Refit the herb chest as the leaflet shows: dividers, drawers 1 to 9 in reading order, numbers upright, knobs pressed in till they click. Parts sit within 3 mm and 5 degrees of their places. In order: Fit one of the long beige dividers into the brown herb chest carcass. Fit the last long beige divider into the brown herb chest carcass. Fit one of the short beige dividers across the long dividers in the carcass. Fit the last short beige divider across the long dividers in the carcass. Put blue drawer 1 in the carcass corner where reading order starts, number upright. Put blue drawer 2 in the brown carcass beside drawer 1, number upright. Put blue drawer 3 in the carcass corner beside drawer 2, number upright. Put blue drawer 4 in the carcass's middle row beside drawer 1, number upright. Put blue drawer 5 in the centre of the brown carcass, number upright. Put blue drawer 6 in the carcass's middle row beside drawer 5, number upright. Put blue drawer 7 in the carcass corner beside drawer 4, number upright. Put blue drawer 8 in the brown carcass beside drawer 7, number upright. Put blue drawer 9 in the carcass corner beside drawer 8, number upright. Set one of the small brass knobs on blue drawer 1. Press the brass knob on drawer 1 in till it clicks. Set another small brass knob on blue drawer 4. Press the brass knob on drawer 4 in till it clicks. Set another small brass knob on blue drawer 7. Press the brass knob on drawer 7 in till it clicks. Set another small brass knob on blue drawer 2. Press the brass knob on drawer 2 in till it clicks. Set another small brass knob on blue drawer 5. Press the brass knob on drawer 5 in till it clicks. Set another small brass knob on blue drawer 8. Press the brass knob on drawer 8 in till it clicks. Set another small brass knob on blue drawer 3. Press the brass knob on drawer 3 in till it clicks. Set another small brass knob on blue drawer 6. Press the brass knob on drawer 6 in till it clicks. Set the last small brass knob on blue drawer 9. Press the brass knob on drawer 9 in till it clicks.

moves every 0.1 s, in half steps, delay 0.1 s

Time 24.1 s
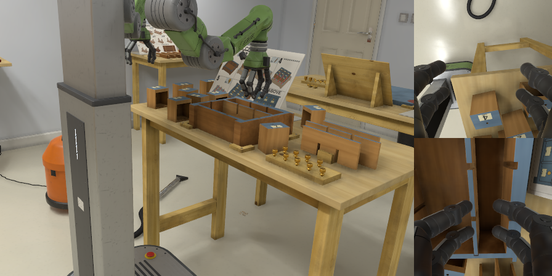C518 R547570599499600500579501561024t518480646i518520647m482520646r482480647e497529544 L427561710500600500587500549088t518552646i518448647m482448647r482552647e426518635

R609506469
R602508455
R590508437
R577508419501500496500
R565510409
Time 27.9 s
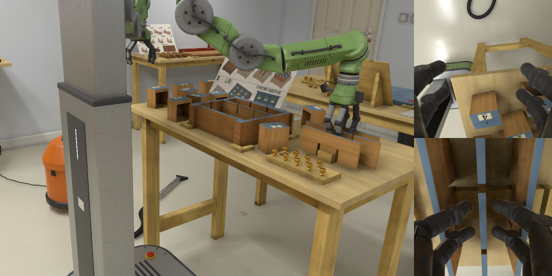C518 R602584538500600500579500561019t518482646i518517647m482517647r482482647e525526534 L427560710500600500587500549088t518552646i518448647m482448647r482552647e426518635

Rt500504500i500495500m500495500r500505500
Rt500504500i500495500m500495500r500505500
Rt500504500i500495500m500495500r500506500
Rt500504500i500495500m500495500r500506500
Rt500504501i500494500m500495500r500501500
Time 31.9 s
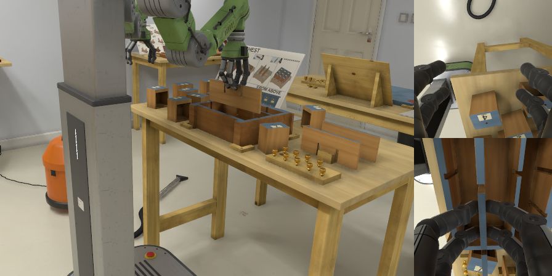C518 R525562591502600498580500561001t518491645i518508646m482509646r482491646e486526531 L427561710500600500587500549088t518552646i518448647m482448647r482552647e426518635

hold
hold
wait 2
R501498496
hold
hold
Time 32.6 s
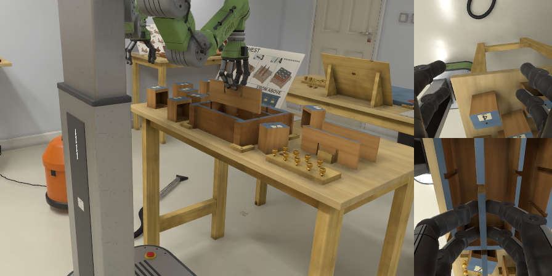C518 R525561591502600498579500561001t518491645i518508646m482509646r482491646e486526531 L427561710500600500587500549088t518552646i518448647m482448647r482552647e426518635

hold
R501504498
R501510498
R501512498
R499512497e498504496
R499510497501500498500e496500495
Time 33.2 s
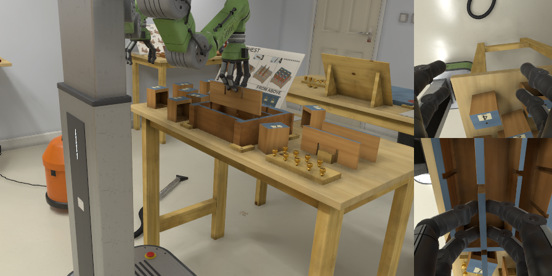C518 R525563591502600498580500561001t518491645i518508646m482509646r482491646e486527531 L427561710500600500587500549088t518552646i518448647m482448647r482552647e426518635

R498508499e498500496
R496504499e498498499
R494500501e500496500
R497502501502500501500e498498499
R499504497503500502500e498500496
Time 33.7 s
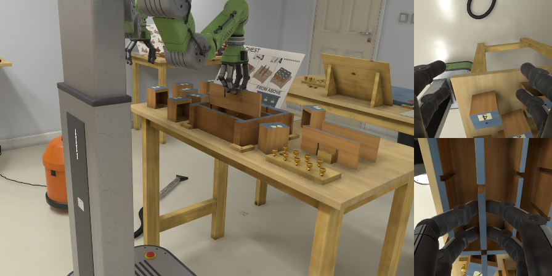C518 R525565591503600498580499561001t518491645i518508646m482509646r482491646e485527530 L427560710500600500587500549088t518552646i518448647m482448647r482552647e426518635

R501504496505500503500e496500495
R501504496e496498495
R501504496e498498496
R501502496
hold
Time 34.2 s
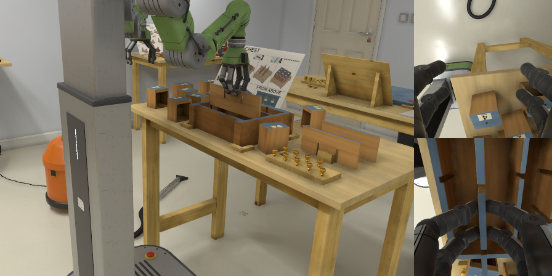C518 R525567591501600500580499560001t518491645i518508646m482509646r482491646e485527529 L427560710500600500587500549088t518552646i518448647m482448647r482552647e426517635

hold
R499500497
hold
R499500497
R499508497
R499522497
R499542497
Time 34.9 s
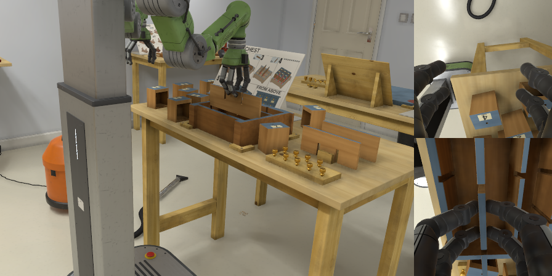C518 R525568591501600500580499560001t518491645i518508646m482509646r482491646e484527529 L427561710500600500587500549088t518552646i518448647m482448647r482552647e426517635

R499556497
R499556497
R499548497
R499534497
R499522497
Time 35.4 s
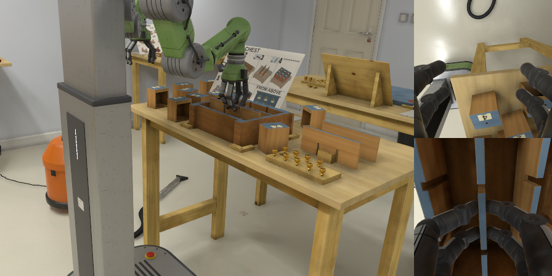C518 R525580591501600500580499560001t518491645i518508646m482509646r482491646e484533527 L427561710500600500587500549088t518552646i518448647m482448647r482552647e426517635

R499510497
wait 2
Rt500512494i500481490m500481490r500520490
Rt500501500i500499500m500499500r500501500
Rt500499500i500501500m500501500r500499500
Rt500499500i500501500m500501500r500499500
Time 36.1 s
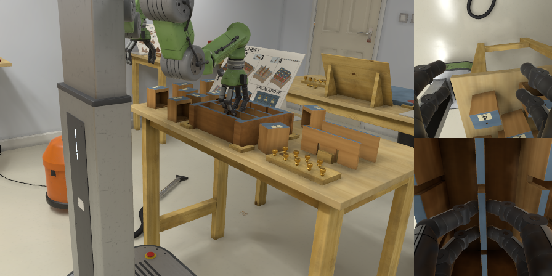C518 R525584591501600500580499560003t518490646i518509646m482509646r482490647e483534527 L427561710500600500587500549088t518552646i518448647m482448647r482552647e426517635

Rt500498499i500501499m500501499r500499499
Rt500498499i500502499m500502499r500498499
Rt500494500i500507500m500507500r500493500
Rr500493500
Rt500497501r500495500
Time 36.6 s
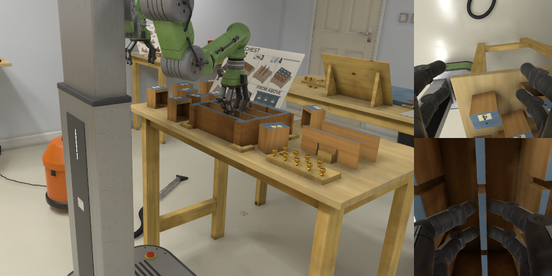C518 R525584591501600500580499560013t518485646i518514646m482515646r482485646e483534527 L427561710500600500587500549088t518552646i518448647m482448647r482552647e426517635

Rt500499501i500502500m500501500r500499500
R499494497
R499482497
R499460497
R501436498
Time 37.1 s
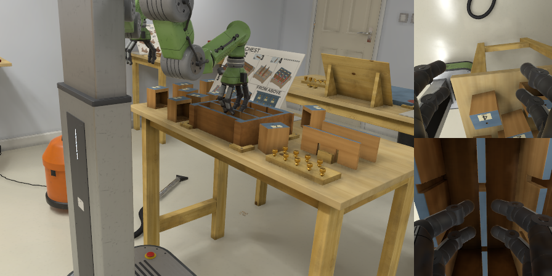C518 R525583591501600500580499561019t518483647i518518646m482517646r482483646e483534527 L427561710500600500587500549088t518552646i518448647m482448647r482552647e426517635

R518434505t500497500i500503500m500503500r500497500
R552450515
R580472524
R595490530
R601502529
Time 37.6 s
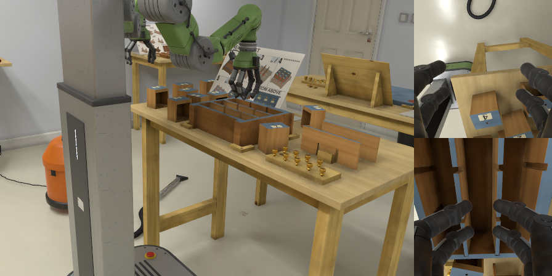C518 R537569595501600500580499560024t518480647i518520646m482520646r482480646e489529535 L427560710500600500587500549088t518552646i518448647m482448647r482552647e426517635

R604506521500500500500
R604506506
R602504491
R598506469
R590508447
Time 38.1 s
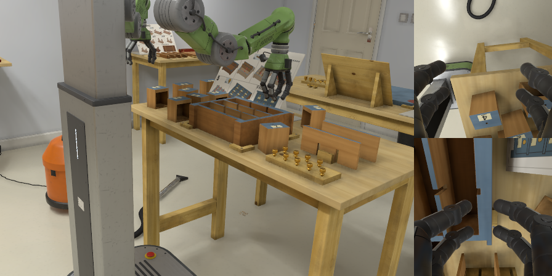C518 R565571597500600500580500561025t518480647i518520647m482520646r482480646e506527549 L427561710500600500587500549088t518552646i518448647m482448647r482552647e426517635

R581508432
R574508422
R569506418
R565508416
R565508416
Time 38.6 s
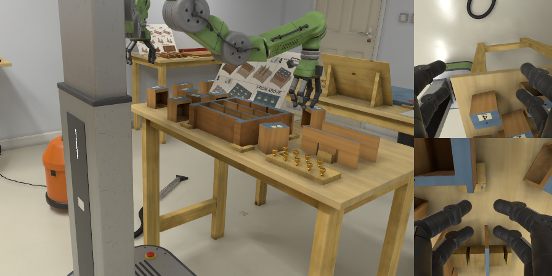C518 R586573579500600500580500561025t518480647i518520647m482520646r482480646e516525547 L427560710500600500587500549088t518552646i518448647m482448647r482552647e426517635

R565508416
R565506416
R565506416
R563506419
R556506427
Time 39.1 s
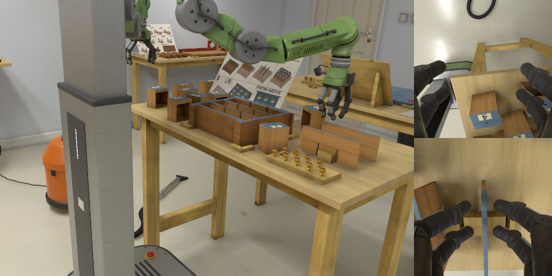C518 R604575557500600501580500561025t518480647i518520647m482520646r482480646e527523541 L427560710500600500587500549088t518552646i518448647m482448647r482552647e426517635

R543504442
R528502461
R514500478
R503498492500498500500
hold
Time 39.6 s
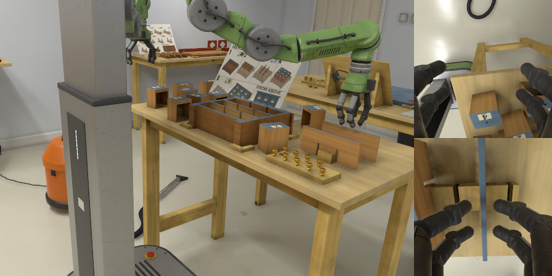C518 R612577545500600500579500561025t518480647i518520647m482520646r482480646e536520537 L427560710500600500587500549088t518552646i518448647m482448647r482552647e426517635

R500498500
hold
hold
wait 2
R497498501
hold
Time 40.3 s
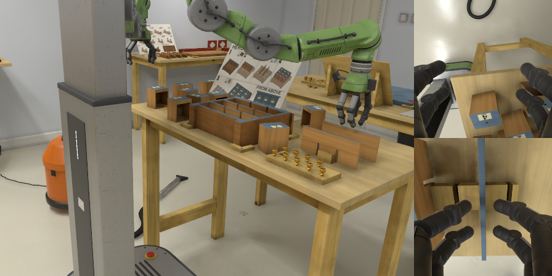C518 R613576545500600500579500561025t518480647i518520647m482520646r482480646e536519537 L427560710500600500587500549088t518552646i518448647m482448647r482552647e426517635

hold
hold
R498506499500502500500
R498514499
R497524498
R497530498498500499500
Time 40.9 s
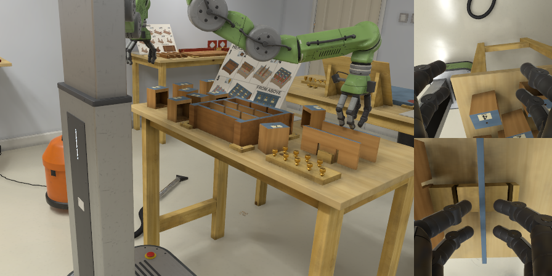C518 R613579546500600500580500560025t518480647i518520647m482520646r482480646e536520537 L427560710500600500587500549088t518552646i518448647m482448647r482552647e426517635

R498526499
R497518501t500503500i500497500m500498500r500502500
R498510499t500505500i500495500m500496500r500505500
Rt500505500m500496500
Rt500505500i500495500m500496500r500505500
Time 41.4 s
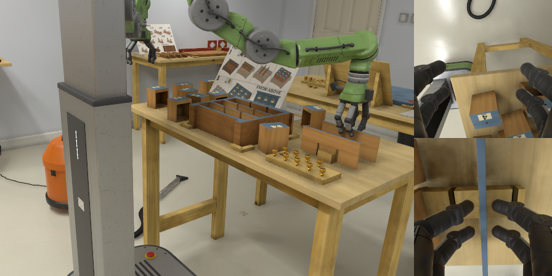C518 R612584546500600499580500560018t518483647i518517647m482518646r482482646e536522537 L427560710500600500587500549088t518552646i518448647m482448647r482552647e426517635

Rt500505500i500495500m500496500r500505500
Rt500505500i500495500m500496500r500505500
Rt500505500i500495500m500496500r500505500
Rt500505500i500495500m500496500r500505500
Rt500501500i500499500m500496500r500505500
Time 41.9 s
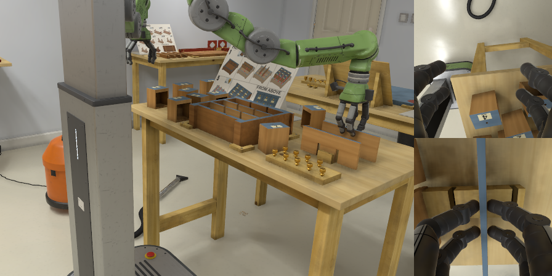C518 R612584546500600500580500560006t518490647i518512647m482513646r482489647e536522537 L427560710500600500587500549088t518552646i518448647m482448647r482552647e426517635

Rt500500499m500500501r500502500
Rt500511495i500484493m500486494r500514494
Rt500521489i500471484m500473485r500527484
R498496499t500527484i500462475m500463475r500535475
R498486499m500464476r500534476
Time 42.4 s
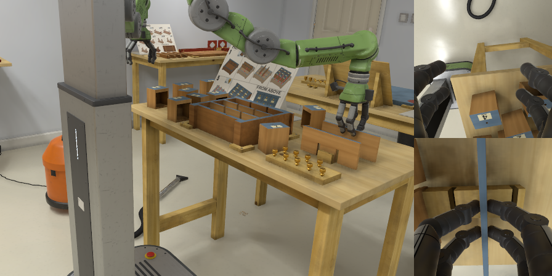C518 R612584546500600500580500560002t518492646i518510647m482511646r482492646e536522537 L427560710500600500587500549088t518552646i518448647m482448647r482552647e426517635

R498472499m500465477r500533477
R497460501t500525485r500533478
R497450501
R498438499
R496428502
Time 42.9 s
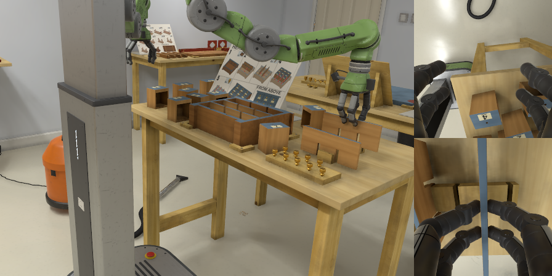C518 R612575546501600500580500561001t518493646i518510646m482510646r482493646e535520537 L427560710500600500587500549088t518552646i518448647m482448647r482552647e426517635

R483426522502490501500
R466430544502476501500
R450452568499466502500
R439478584499458502500
R433492590501456503500
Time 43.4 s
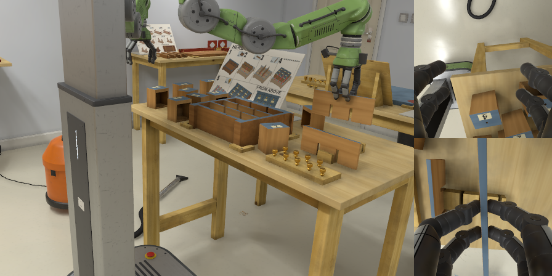C518 R605559557501600500567499574001t518493646i518510646m482510646r482493646e532515540 L427560710500600500587500549088t518552646i518448647m482448647r482552647e426517635

R433492590501454503500
R430492588501454503500
R426494583502454504500
R419494576501452503500
R413492570501452503500
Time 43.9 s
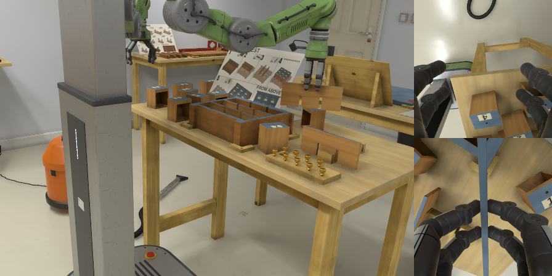C518 R586557580500600500531500595001t518493646i518510646m482510646r482493646e521516547 L427560710500600500587500549088t518552646i518448647m482448647r482552647e426517635

R408492563501452503500
R403492556501452503500
R400492546501452503500
R395492539499452504500
R394494530499454504500
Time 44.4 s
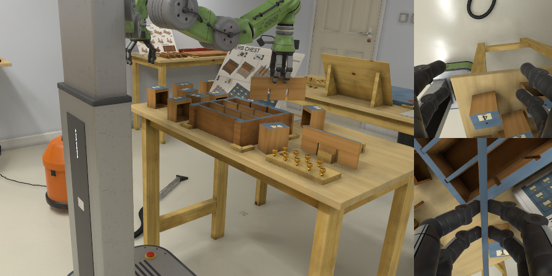C518 R561555595499600499487500599001t518493646i518510646m482510646r482493646e507516548 L427561710500600500587500549088t518552646i518448647m482448647r482552647e426517635

R391494526501454503500
R391494524501454503500
R394496523499456504500
R406512519499462504500e470500480
R426530514501470503500e478512483
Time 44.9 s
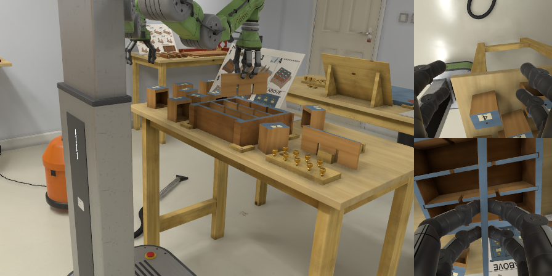C518 R533554603498600498448500586001t518493646i518510646m482510646r482493646e494514543 L427561710500600500587500549088t518552646i518448647m482448647r482552647e426517635

R457538507501482503500e486514488
R484532502
R497516498
R499504497500500500500
hold
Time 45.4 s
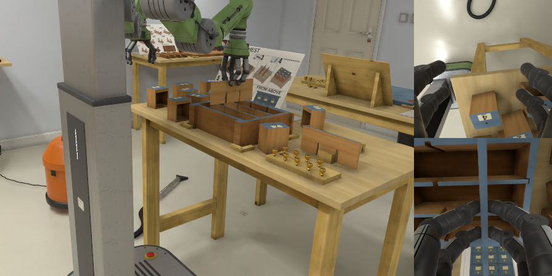C518 R525561605497600498439500580001t518493646i518510646m482510646r482493646e491517540 L427561710500600500587500549088t518552646i518448647m482448647r482552647e426518635

hold
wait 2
R501500496
Rt500524486i500463475
R501498496
hold
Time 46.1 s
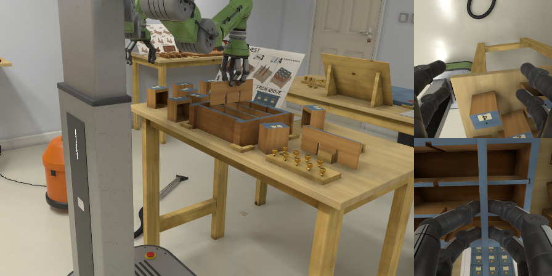C518 R525561604497600497439500579001t518493646i518510646m482510646r482493646e491517540 L427561710500600500587500549088t518552646i518448647m482448647r482552647e426518635

hold
hold
R502500497502500504500
R505500496504500505500
R504506498502500504500
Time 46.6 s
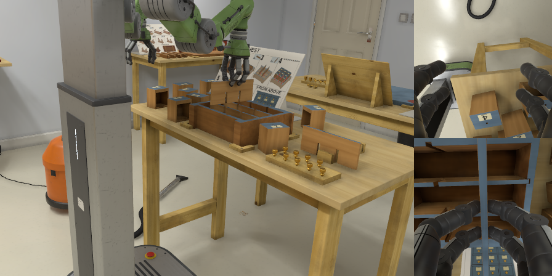C518 R525561604496600498439499580001t518493646i518510646m482510646r482493646e491517540 L427561710500600500587500549088t518552646i518448647m482448647r482552647e426518635

R502510497
R501514496
R499512497
R498510499
R499508497
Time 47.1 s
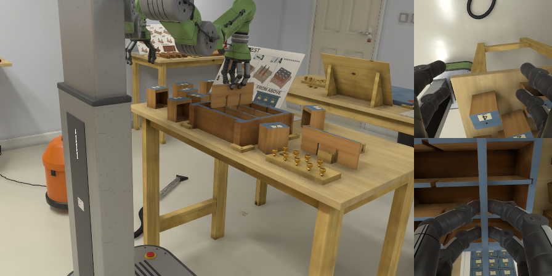C518 R526564604494600499439498579001t518493646i518510646m482510646r482493646e491519540 L427561710500600500587500549088t518552646i518448647m482448647r482552647e426518635

R503504499
R504502501
R501502498504500498500
R498504496505500496500
R496504495503500495500
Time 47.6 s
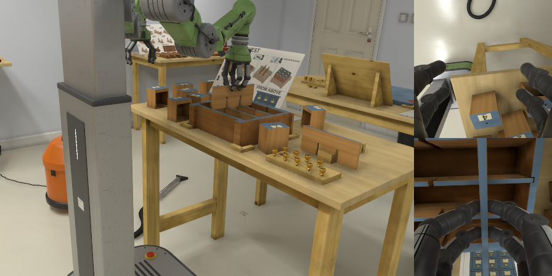C518 R526566604495600500439497580001t518493646i518510646m482510646r482493646e491520540 L427561710500600500587500549088t518552646i518448647m482448647r482552647e426518635

R498504496503500495500
R498504496
R498504496m500464476r500532479
hold
hold
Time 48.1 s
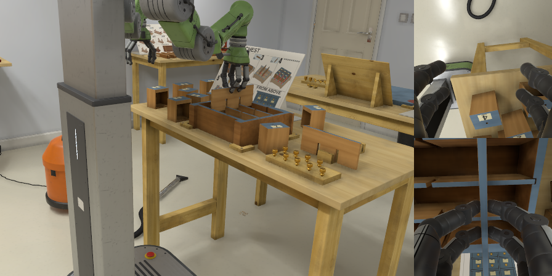C518 R526567604498600502439497580001t518493646i518510646m482510646r482493646e490522538 L427561710500600500587500549088t518552646i518448647m482448647r482552647e426518635

hold
R498508496
R498522496
R499542497
R501556498
R499556497
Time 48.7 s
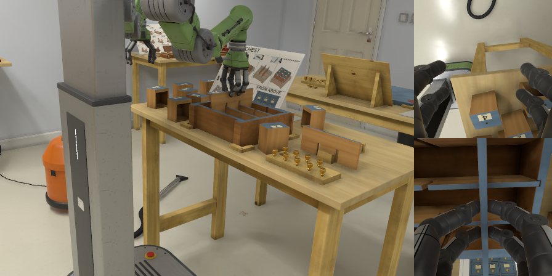C518 R526572604498600502439497579001t518493646i518510646m482510646r482493646e490525537 L427561710500600500587500549088t518552646i518448647m482448647r482552647e426518635

R499546497
R499534497
R499522497
R499510497
hold
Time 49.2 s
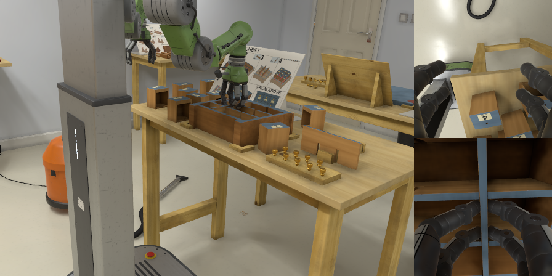C518 R526584604498600501439497579001t518493646i518510646m482510646r482493646e489529536 L427561710500600500587500549088t518552646i518448647m482448647r482552647e426518635

R499500497
hold
Rt500518490i500470482m500472483r500525485
Rt500506497i500489495m500490495r500509496
Rt500499500i500501500m500501500r500499500
Rt500499500
Rt500499500i500501500m500501500r500499500
Rt500498500i500502500m500502500r500498500
Rt500494500i500505500m500505500r500494500
